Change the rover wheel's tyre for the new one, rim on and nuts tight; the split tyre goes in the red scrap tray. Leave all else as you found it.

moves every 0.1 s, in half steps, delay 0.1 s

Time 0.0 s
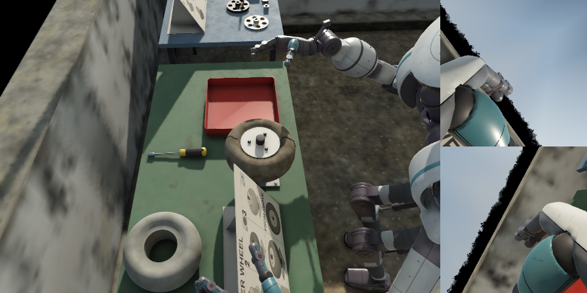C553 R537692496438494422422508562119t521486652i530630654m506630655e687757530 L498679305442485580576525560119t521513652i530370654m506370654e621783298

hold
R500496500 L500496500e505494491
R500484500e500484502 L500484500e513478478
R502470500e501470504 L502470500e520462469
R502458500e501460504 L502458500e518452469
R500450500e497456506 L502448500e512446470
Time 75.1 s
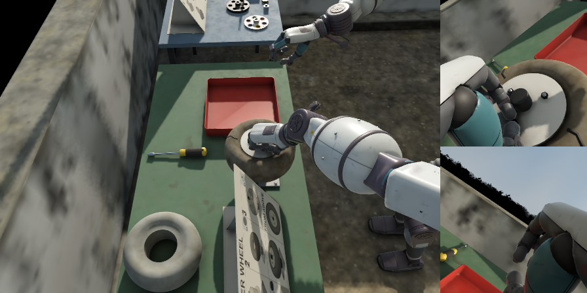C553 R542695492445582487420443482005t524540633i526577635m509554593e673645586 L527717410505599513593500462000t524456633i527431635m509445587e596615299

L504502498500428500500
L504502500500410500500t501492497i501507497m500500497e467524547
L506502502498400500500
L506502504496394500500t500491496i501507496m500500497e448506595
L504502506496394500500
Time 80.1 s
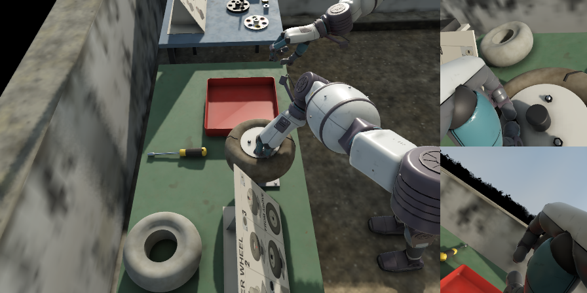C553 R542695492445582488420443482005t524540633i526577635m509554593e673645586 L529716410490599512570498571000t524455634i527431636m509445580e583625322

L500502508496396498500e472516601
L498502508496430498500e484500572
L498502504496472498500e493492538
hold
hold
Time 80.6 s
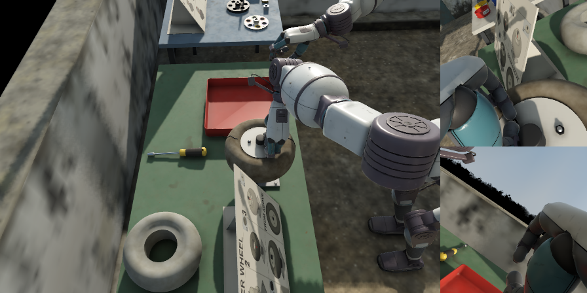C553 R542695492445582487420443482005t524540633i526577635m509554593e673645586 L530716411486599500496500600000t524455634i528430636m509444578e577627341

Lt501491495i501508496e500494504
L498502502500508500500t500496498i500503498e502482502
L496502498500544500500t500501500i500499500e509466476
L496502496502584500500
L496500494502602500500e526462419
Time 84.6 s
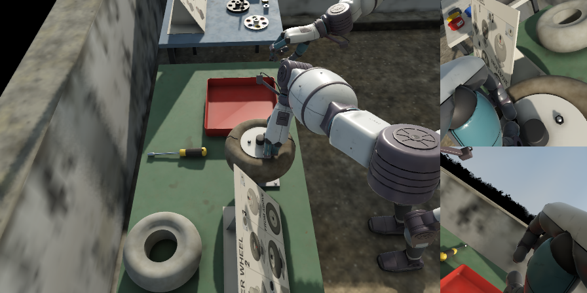C553 R542695492445582488420443482005t524540633i526577635m509554593e673645586 L529716411486599504509497600000t523455634i528431635m509444579e578628337

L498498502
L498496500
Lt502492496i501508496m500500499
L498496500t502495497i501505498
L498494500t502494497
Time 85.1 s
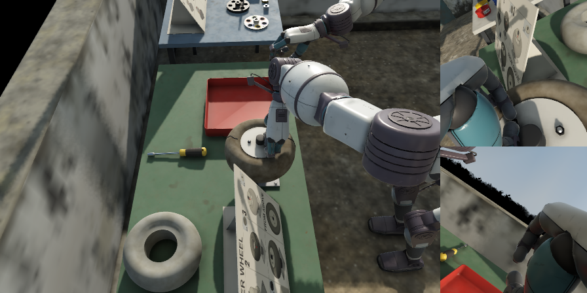C553 R542695492445582487420443482005t524540633i526577635m509554593e673645586 L529716411486599500496499600000t523455634i528431636m509444579e578625342

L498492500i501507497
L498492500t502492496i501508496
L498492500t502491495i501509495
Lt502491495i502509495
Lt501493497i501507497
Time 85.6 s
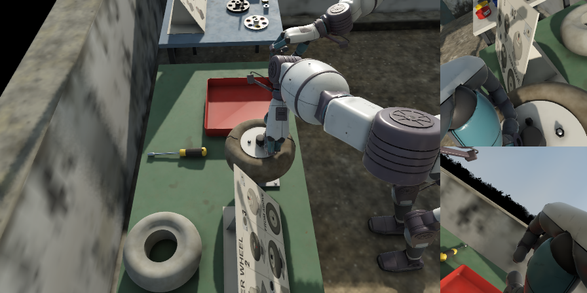C553 R542695492445582487420443482005t524540633i526577635m509554593e673645586 L529714411486599500497499600000t524451632i528435634m509444578e578624342

hold
Li501506497
Lt501492497i501507497
hold
Lt501494497i501505497m500500502
L500496500t501501498i500497499m500501506e500486508
L500494500498524502500t500509501i499489501m500500507e506470494
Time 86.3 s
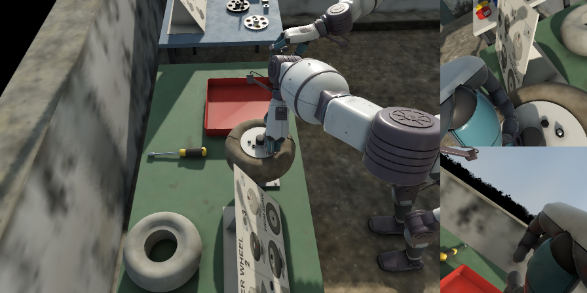C553 R542695492445582487420443482005t524540633i526577635m509554593e673645586 L529714411487599500496499600000t524451632i528436634m509444579e578624342

L500494496500566502500t500511502i499487502m500502510e513460462
L502496490500596500500t500509502i499490502m500501509
L508492482500604500500t500504500m500500507e536456401
L510492484502582502500e534468413
L506494492502540502500
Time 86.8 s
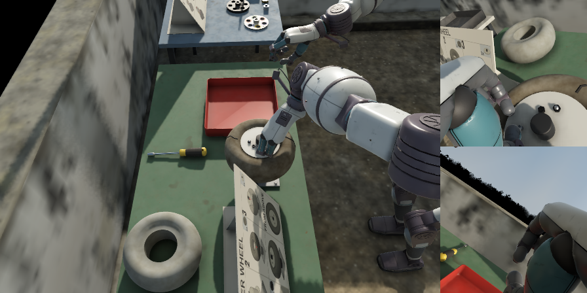C553 R542695492445582487420443482005t524540633i526577635m509554593e673645586 L530712409489599508561501579006t524461633i527422636m509446592e583614329

L502500500
Lt500499500i500501499
hold
hold
hold
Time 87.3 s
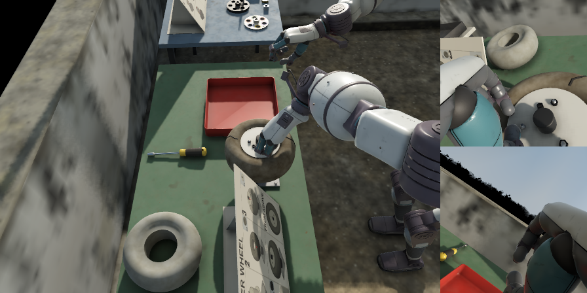C553 R542695492445582487420443482005t524540633i526577635m509554593e673645586 L530712409490599509569500572006t524460633i527423635m509445593e585612323

hold
L498484500500504500500
L496470502500508500500
L490476500500522500500
L486494500500538500500e515492468
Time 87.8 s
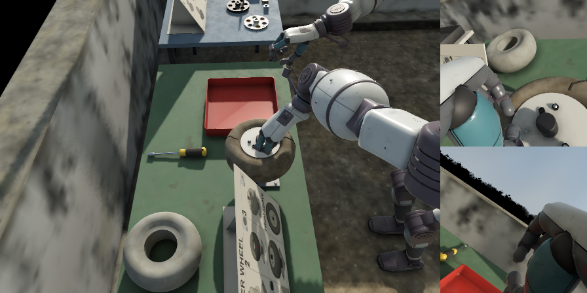C553 R542695492445582487420443482005t524540633i526577635m509554593e673645586 L530708409490599510573500569005t524460633i527423635m509445593e586611321

L478500501500550500500e519496458
L474502501502558500500e523498451
L474502501502564500500
L474502503502566500500
L474502503502564500500e523510451
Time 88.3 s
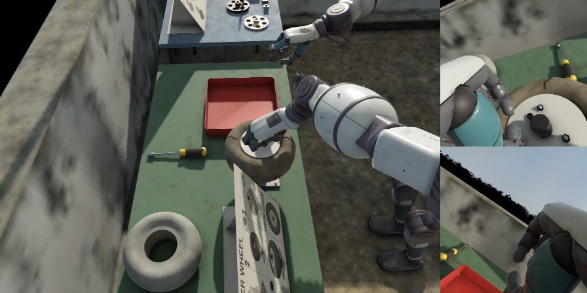C553 R542695492445582487420443482005t524540633i526577635m509554593e673645586 L524708410497599512597500524005t524460633i527423635m509445593e591610311

L474502501504560500500e519506464
L476502501504554502500e515504472
L478502501502546502500
L484500502502538500500
L488502502502532498500
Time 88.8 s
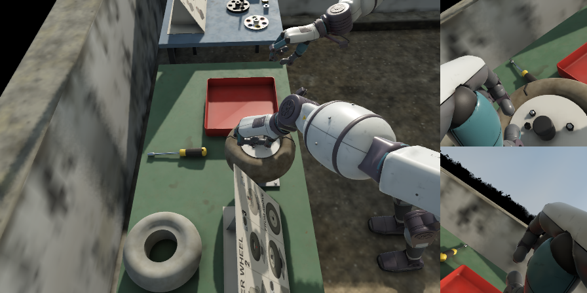C553 R542695492445582487420443482005t524540633i526577635m509554593e673645586 L518708410504599512596500474005t524460633i527423635m509445593e595611303

L488502500502524500500
L492502500502516500500e500500500
L496500500502510500500e500496502
hold
hold
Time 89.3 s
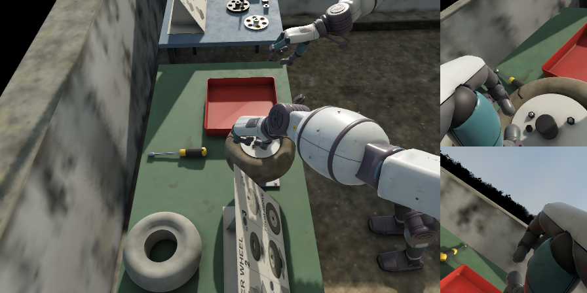C553 R542695492445582487420443482005t524540633i526577635m509554593e673645586 L516709411506599512590500457005t524460633i527423635m509445593e595611303

L500500500
L500502500500498500500t500499500i500501500
L502502502502490500500t500501500i499500500
L504504504504482500500t500498499i500502499m500500499
L506506508506474498500t500499500i500501500m499500500
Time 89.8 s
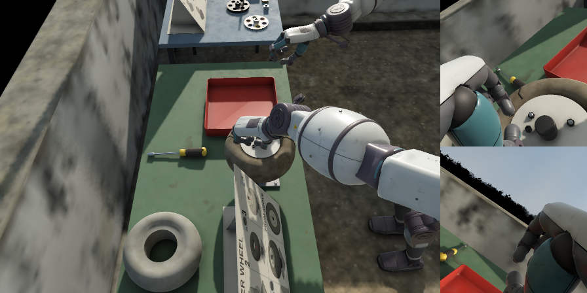C553 R542695492445582487420443482005t524540633i526577635m509554593e673645586 L516709411505599514593500462005t524460633i526424635m509445593e595611303

L508506510506468498500t500499500
L506508508506468498500t500496499i500503499m500500498e494512504
L506510506506474500500t500500501i500500501m500500501e496510502
L504514504504486500500t500499500i500501500m500500501
L502520502500494500500t500497499i500504499m500500499
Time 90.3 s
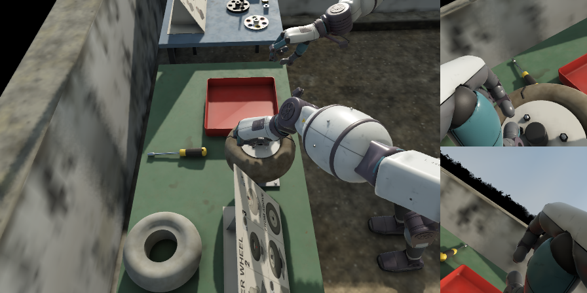C553 R542695492445582487420443482005t524540633i526577635m509554593e673645586 L518711413503598521599500486001t524457632i527426634m508445591e594614303

L500510502t500501500i500501500m500500501
L500504500t500497499i500503499m500500498
Lt500501501i500498501m500500501
Lm500500501
hold
L500502500
L500504500
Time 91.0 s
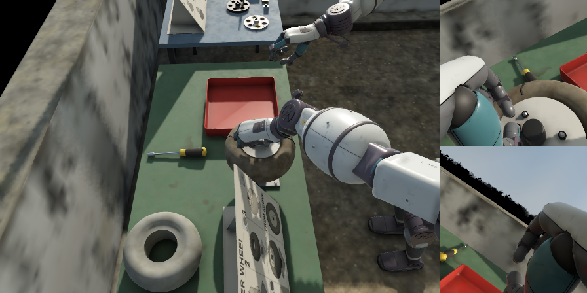C553 R542695492445582487420443482005t524540633i526577635m509554593e673645586 L518713413502598521599500488000t524457633i527426635m508446593e593616304

L500506500
L500506500
L500506500
L500506500
hold
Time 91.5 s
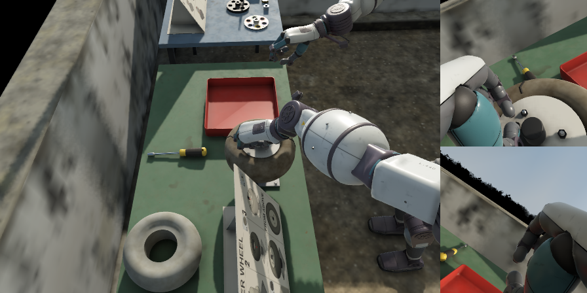C553 R542695492445582487420443482005t524540633i526577635m509554593e673645586 L518715413502598521599500488000t524457633i527426635m508446593e593617304

L500504500
L500506500
L500506500
L500504500
L500504500
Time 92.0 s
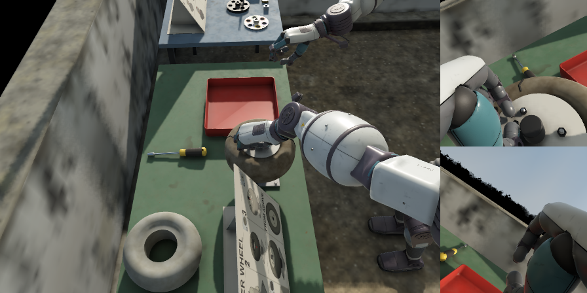C553 R542695492445582487420443482005t524540633i526577635m509554593e673645586 L518716413502598521599500488000t524457633i527426635m508446593e592618304

L500506500
L500506500
L500504500
L500504500
L500506500
L500500500
Lt500501501
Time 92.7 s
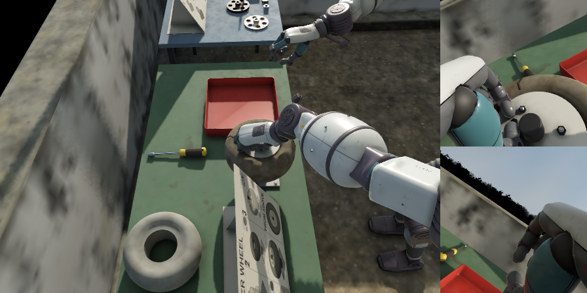C553 R542695492445582487420443482005t524540633i526577635m509554593e673645586 L518717413502598521599500488000t524457633i527426635m508446593e592619304

hold
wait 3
Lt500498500i500501500
L500500500500498500500t500495500i500504501
L500502500500496500500
L500502502500496500500t500495500i500505500
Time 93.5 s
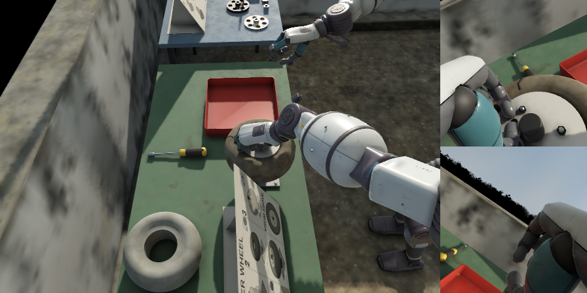C553 R542695492445582487420443482005t524540633i526577635m509554593e673645586 L518717413502598521599500489000t524456634i527427635m508446593e592619304

L500502502500496500500t500496500i501506500
L500502500500494500500t500500499i500502499
L502504500t501496497i501505497m500500497
L502504500500498500500t501493495i501507495m500501496
L502504500500498500500t502492495i502508495
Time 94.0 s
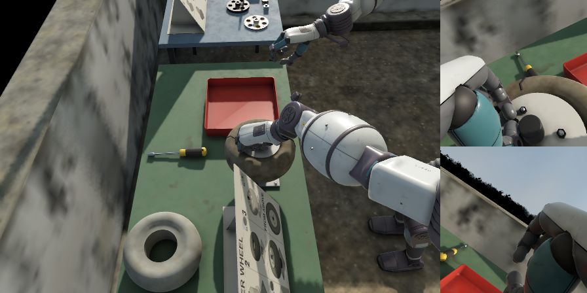C553 R542695492445582487420443482005t524540633i526577635m509554593e673645586 L518717413502598521600500493000t524454634i527430636m508446593e592620304

Lt502491495i502509495m500500496
Lm500500496
L500502502t501491496m500500496
Lm500500496
hold
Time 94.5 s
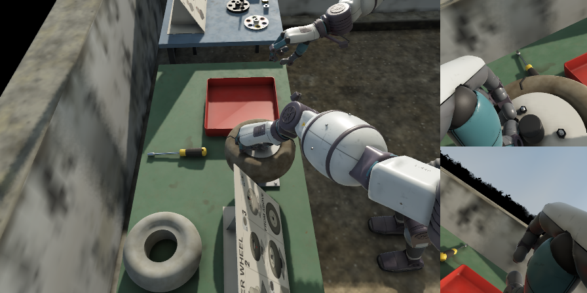C553 R542695492445582487420443482005t524540633i526577635m509554593e673645586 L518717413502598521600499494000t524454633i528430636m509446586e592620304

Lm500500496
L500496500
L500488500m500500497
L500482500m500499498
L500480500
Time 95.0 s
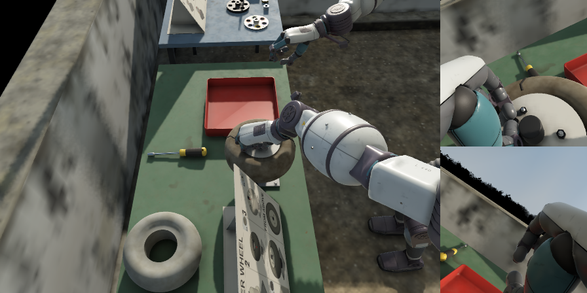C553 R542695492445582487420443482005t524540633i526577635m509554593e673645586 L518716413502598521600500494000t524454634i528430636m509446581e592620304

L500476500m500498498
L500472500e504478502
L500474500
L500478502
L500488500
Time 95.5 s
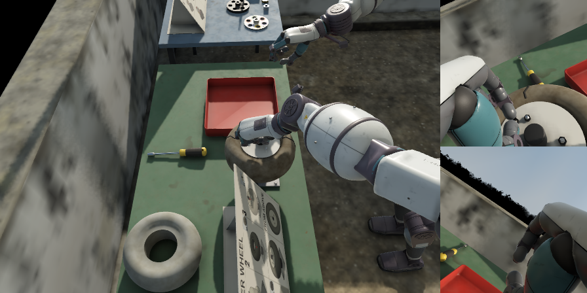C553 R542695492445582487420443482005t524540633i526577635m509554593e673645586 L518710413501598521600500494000t524454634i528430636m509444578e593615303

hold
hold
L498500500
L500496500
L506484498
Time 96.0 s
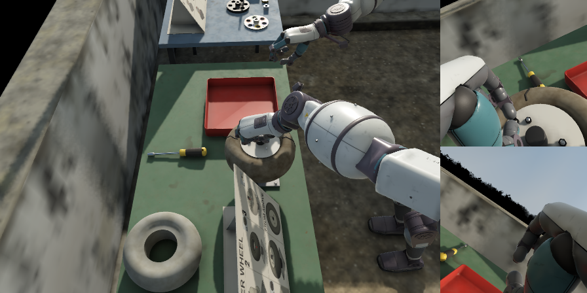C553 R542695492445582487420443482005t524540633i526577635m509554593e673645586 L518708413501598521600500494000t524454634i528430636m509444578e594615303

L514470492498498500500
L533470477498492500500e521476475
R500500496500502500500 L557480463498488500500e531478461
R498500480498510496500 L579492448496484500500e539486449
R493502460494520490500 L591502440494482498500e541494447
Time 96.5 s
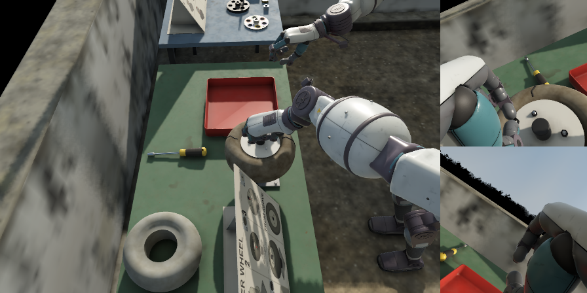C553 R542695492445582488420443482005t524540633i526577635m509554593e673645585 L525702409500598520600500499000t524454634i528430636m509444578e598610298

R487504438490530484500 L593520438494482498500e539502449
R482508420488540480500 L589538440494482498500e531512459
R482508410487546478500 L571560452494484498500e515526472
R480506406487548476500 L551576465494488498500e500536488
R480508404487550476500 L533590477496492496500e488546500
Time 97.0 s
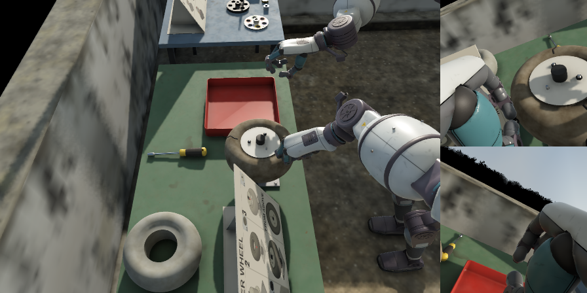C553 R539696475454589493412455513005t524540633i526577635m509554593e646648576 L548709393497599516599501516000t524454634i528430636m509444578e607613285

R480508404487550476500 L520596488498494498500e480556508
R480506402487550474500 L512598494t502491495e478560513
R480506400487552474500 L506600498500498500500e478562513
R480506398485554474500e385518357 L502598498500496500500
R482512404487550476500e407498368 L502590498e488582504
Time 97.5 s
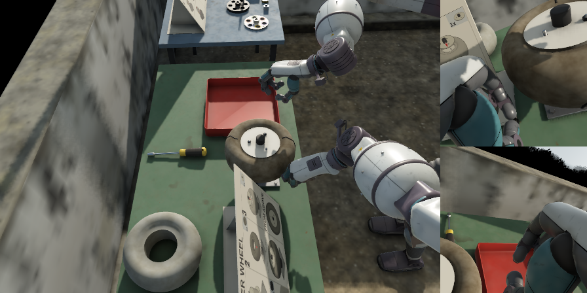C553 R535699449473596496421481558005t524540633i526577635m509554593e607652546 L553735389497599514598500521000t524454634i528430636m509444578e602628287

R484516418489542478500e427474388 L500576500e500582498
R491526440492530484500e452472421 L502564500e500560502
R495534464496520490500e473480451 L502548500500498502500e494536508
R498534486498510496500e487488474 L502534502e494522506
R498528498e496492492 L500522502t502493496i501506497
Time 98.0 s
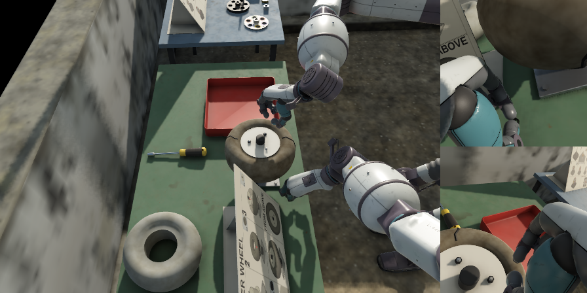C553 R532706430488599493444499583005t524540633i526577635m509554593e590649520 L554755389497599513597500523000t524454634i528430636m509444578e600645289

R500516500e500496500 L500510500t501495497i500504498
Lm500501501
R500498500
hold
hold
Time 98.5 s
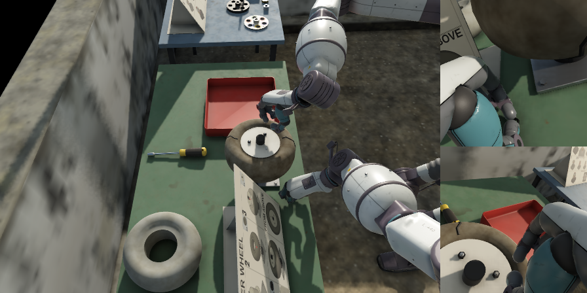C553 R532709429488599492445500583005t524540633i526577635m509554593e589648519 L554758389497599513597500523000t524453633i527430636m509445579e600646290

hold
L500502500
L500504500
L500504500
L500504500
L500504500
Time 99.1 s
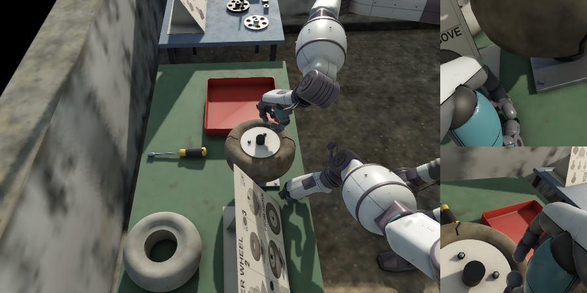C553 R532709430488599492445500583005t524540633i526577635m509554593e590648519 L554758389497599513597500523000t524453633i527430636m509445579e600647290

L500504500
L498504500
L498504500
L500504500
L500506500
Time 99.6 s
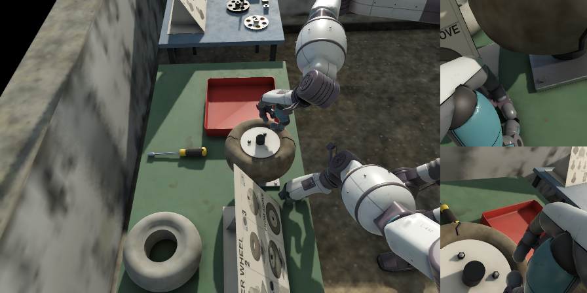C553 R532709430488599492445500583005t524540633i526577635m509554593e590648519 L554760389497599513597500523000t524453633i527430636m509445579e600648290

L500500500i501505497
Lt501494497
hold
hold
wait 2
R494506490500502500500t500499500i500501500e494486488 Lt501495498i501504498
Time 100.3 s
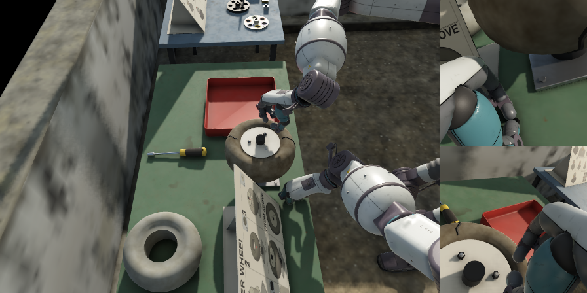C553 R532709430488599492445500583005t524540633i526577635m509554593e590648519 L554760389497599513597500523000t524454633i527430636m509445579e600648290

R486512482500506500500t500498500i500502500e485470470 Lt500498499i500501499
R486518480500512500500e483468464 Lt500501500i500499500
R490522484500516500500e485474466
R496518492500514500500e489488474 Lt500502500i500499500
R498512498500510500500 Lt500504500i500496500m500501505
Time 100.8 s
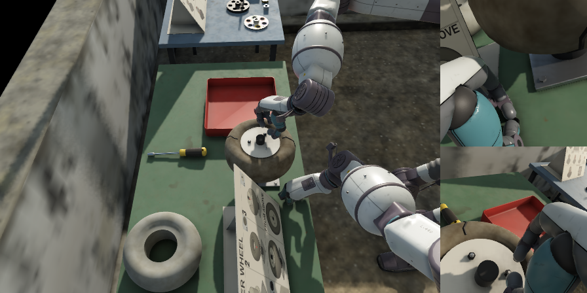C553 R529713426487599493452500588008t524538633i526578635m509554593e586642512 L554760389497599513597500523000t524454633i527430636m509445579e600648290

R500506500500506500500 Lt500506500i499494500m500501508
L500496500m500502509
L500488500m500500508
L500478500m500500506
L500462500m500500503
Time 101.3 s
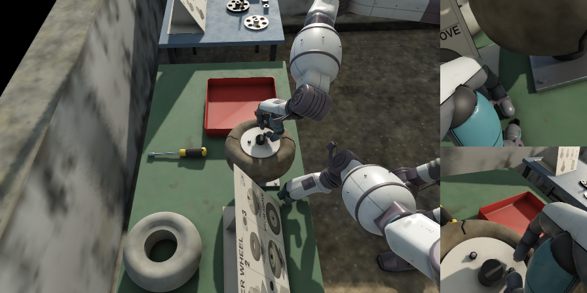C553 R529715426487599494456500590008t524538633i526578635m509554593e585642510 L554759389497599513597500523005t524460633i526423636m509447589e600648289

L502446500m500499502e508464486
L500426498e512450482
L498412490500502502500e521444473
L495404470498506508500e539442457
L495406448496512514500e563452436
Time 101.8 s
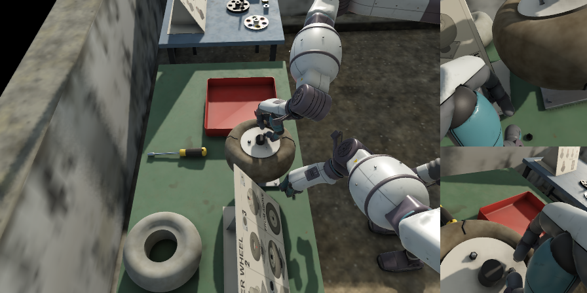C553 R529715426487599494456500590008t524538633i526578635m509554593e585642510 L553742388496599513597501523006t524461633i526423636m509446593e603637285

L492420422495518522500e590470416
L492436402495520528500e612488407
L490446396495522532500e628500405
R500500500 L484448400493524532500e636516411
L482442414493524532500e636536423
